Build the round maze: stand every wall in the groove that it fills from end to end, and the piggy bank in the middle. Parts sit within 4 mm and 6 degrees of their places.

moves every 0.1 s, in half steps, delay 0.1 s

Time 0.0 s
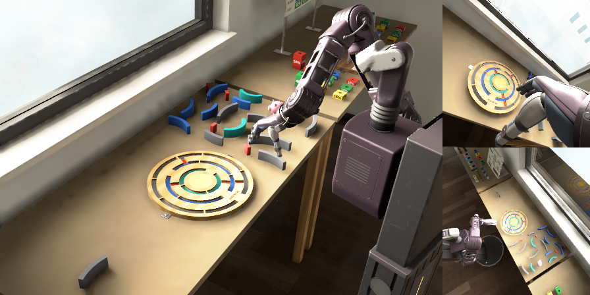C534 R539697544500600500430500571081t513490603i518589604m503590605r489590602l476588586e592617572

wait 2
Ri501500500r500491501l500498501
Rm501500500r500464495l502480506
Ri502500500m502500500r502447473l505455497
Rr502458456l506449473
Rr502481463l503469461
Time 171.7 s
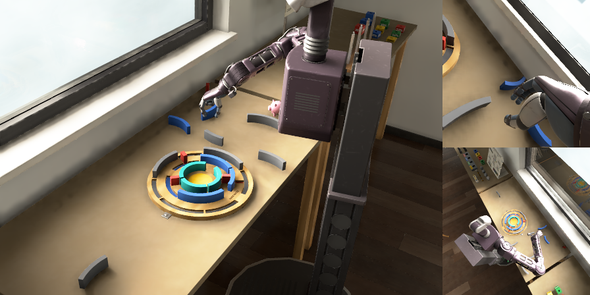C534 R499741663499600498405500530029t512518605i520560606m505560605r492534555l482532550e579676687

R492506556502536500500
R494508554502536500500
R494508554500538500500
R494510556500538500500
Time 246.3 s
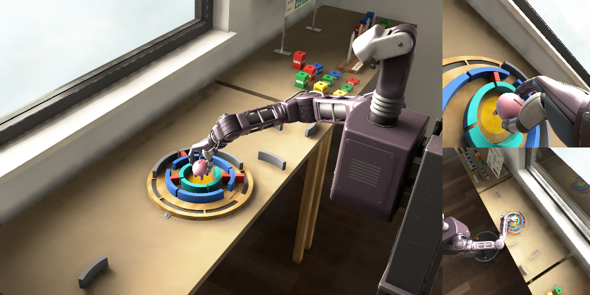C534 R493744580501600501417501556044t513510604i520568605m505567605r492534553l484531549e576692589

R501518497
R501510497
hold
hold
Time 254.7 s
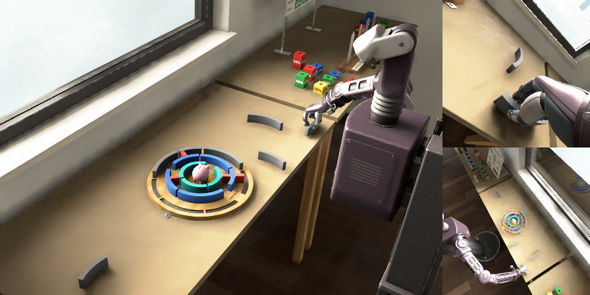C534 R596752663500600500418500558010t513528604i519551605m505551605r492534553l484530549e642674600

R499460498
R498446496
R499460498
R499484498
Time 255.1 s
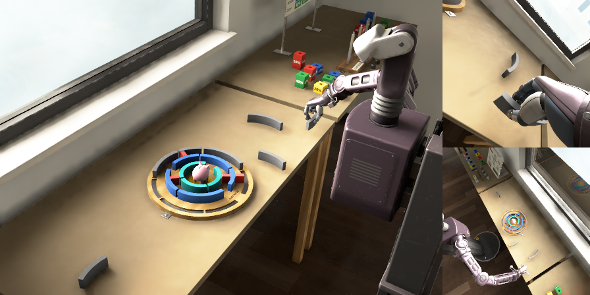C534 R596744663500600501419500558010t513528604i519551605m505551605r492534553l484530549e645669600

hold
hold
R498498496
R497492495500498500500
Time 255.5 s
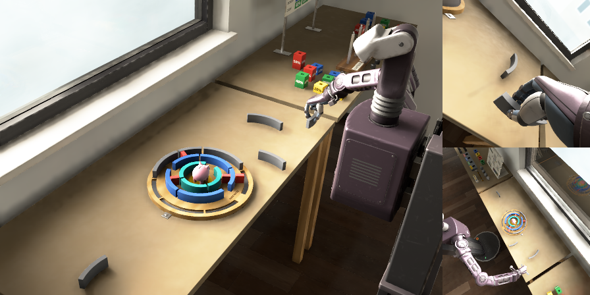C534 R596744663500600500418500558010t513528604i519551605m505551605r492534553l484530549e645669600

R488464484
R475438466500496500500
R458444440500492500500
R444470420500488500500
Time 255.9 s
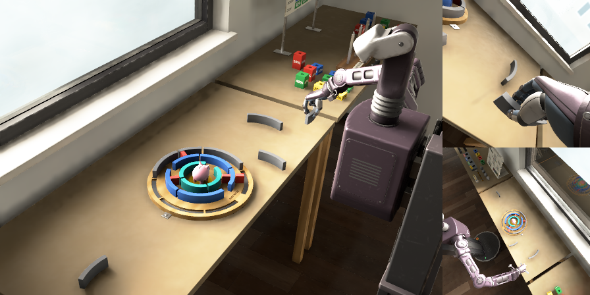C534 R592735656500600500417500555010t512528604i519551605m505551605r492534553l484530549e650663598

R435484411500488500500
R433488408500488500500
R433490408500488500500
R433490406501488502500
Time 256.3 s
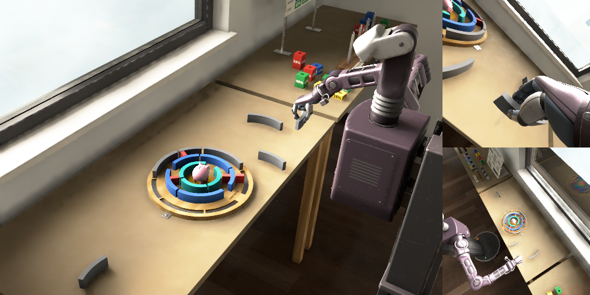C534 R578733638500600501412500547010t512528604i519551605m505551605r492534553l484530549e651661597

R433492406501488502500
R433494408500488500500
R433496408500488500500
R433500408500486500500
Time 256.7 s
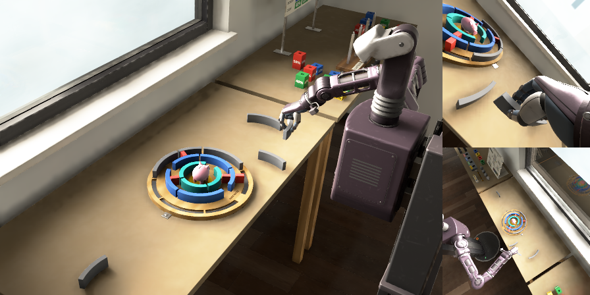C534 R564731619500600502408499540010t512528604i519551605m505551605r492534553l484530549e648664599

R433502408501486502500e457530516
R433502408501488502500e452532516
R433504408500488500500e442534517
R435508407500488500500
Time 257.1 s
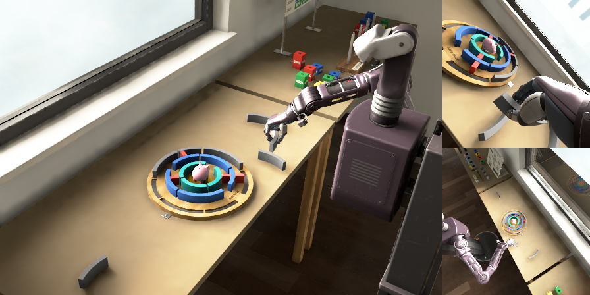C534 R550732600499600502405498531010t512528604i519551605m505551605r492534553l484530549e638671602

R436510409500488500500
R435512407501486502500
R434512410503486501500
R439510414503488501500
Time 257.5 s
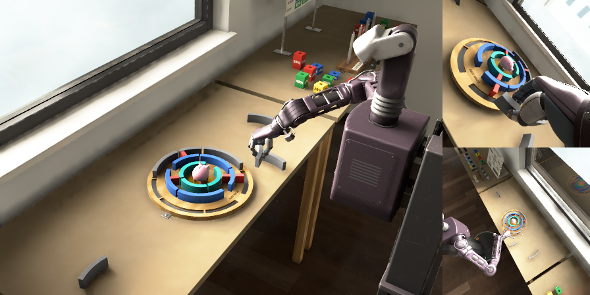C534 R537735582498600503402498522010t512528604i519551605m505551605r492534553l484530549e621682603

R454512436500492500500
R471512458500494500500
R487508477
R495504489
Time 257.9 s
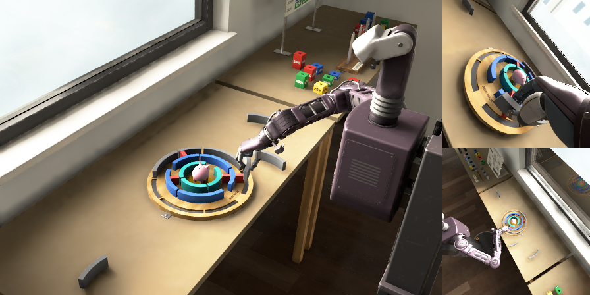C534 R530737572498600503402498517010t512528604i519551605m505551605r492534553l484530549e611688602

hold
hold
hold
R501498497
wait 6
R502500499
hold
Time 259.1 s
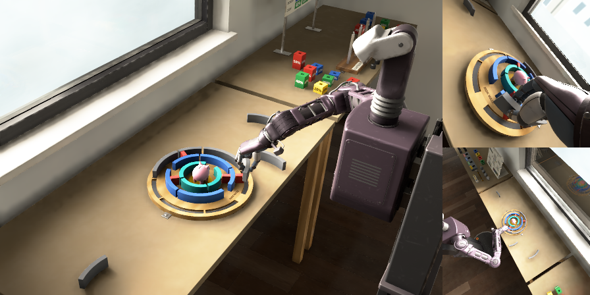C534 R530737572498600503402497517010t512528604i519551605m505551605r492534553l484530549e611688602

hold
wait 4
R499514498501502502500
R499530498
R501544497503502501500
